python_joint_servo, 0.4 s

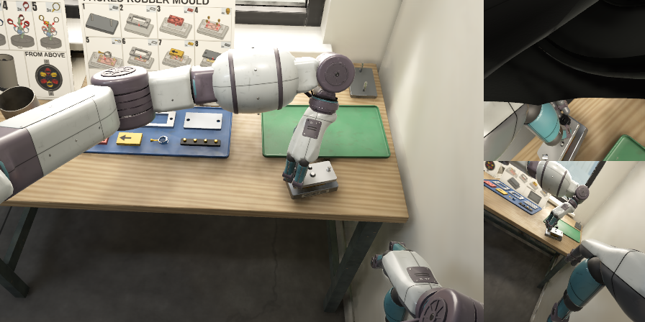R joints 92 12 -65 82 78 -71 -21, 738 199 176, 0 0 -100, 14 99 0, 119, tips 21 -14 152, 30 130 154, 6 130 155. L joints 65 58 -32 69 98 -107 -106, 640 559 66, -1 1 -100, 35 94 1, 23, tips 21 -37 152, 33 -80 154, 9 -81 154. Torso joints 471. Base. Camera 475 -55 916, 3 61 -79, 100 -4 1
right.servo_j([1.609, 0.210, -1.127, 1.425, 1.364, -1.241, -0.371])
right.gripper.move(0.119)
right.move_thumb(0.021, -0.014, 0.152)
right.move_index(0.030, 0.130, 0.154)
right.move_middle(0.006, 0.130, 0.155)
left.servo_j([1.140, 1.016, -0.554, 1.212, 1.712, -1.872, -1.845])
left.gripper.move(0.023)
left.move_thumb(0.021, -0.037, 0.152)
left.move_index(0.033, -0.080, 0.154)
left.move_middle(0.009, -0.081, 0.154)
torso.move(0.471)
base.move(0.000, 0.000, 0.000)

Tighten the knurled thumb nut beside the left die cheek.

right.servo_j([1.609, 0.210, -1.127, 1.427, 1.363, -1.242, -0.369])
left.servo_j([1.006, 1.083, -0.453, 1.308, 1.773, -1.653, -1.548])
left.gripper.move(0.028)
left.move_thumb(0.021, -0.034, 0.153)
left.move_index(0.033, -0.082, 0.154)
left.move_middle(0.009, -0.082, 0.154)
